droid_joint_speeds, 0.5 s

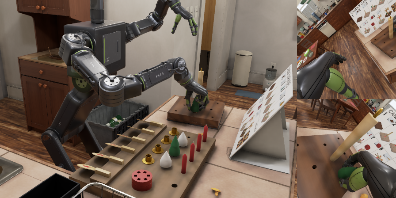R joints 69 29 -70 98 55 -68 31, 534 -29 65, 0 2 -100, 82 57 1, 28, tips 16 23 124, 24 67 126, 6 66 125, -10 43 56, -22 41 51. L joints 120 83 -71 125 96 -100 42, 340 340 321, 0 0 -100, -100 0 0, 96, tips 15 12 123, 21 -106 124, 4 -106 125, -13 -107 122, -28 -104 102. Torso joints 460. Base. Camera 813 -1186 563, -37 85 -37, 91 41 3

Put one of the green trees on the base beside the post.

[0.00, 0.00, 0.00, 0.00, 0.00, 0.00, 0.00, 0.33, -0.004, -0.067, 0.005, 0.004, 0.058, 0.002, 0.000, 0.051, 0.004, 0.000, -0.004, 0.007, -0.001, 0.001, 0.005, 0.00, 0.00, 0.00, 0.00, 0.00, 0.00, 0.00, 0.00, 0.000, 0.000, 0.000, 0.000, 0.000, 0.000, 0.000, 0.000, 0.000, 0.000, 0.000, 0.000, 0.000, 0.000, 0.000, 0.000, 0.000, 0.000, 0.000]
